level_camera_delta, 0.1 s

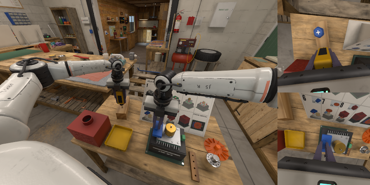R 91 415 266, 0 100 0, 96 0 -29, 13. L -121 438 471, 0 100 0, 100 0 -6, 42. Base. Camera 576, 0 61 79, 100 0 0

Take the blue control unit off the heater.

R500500500500500500487 L501460500500500499490 B500500500
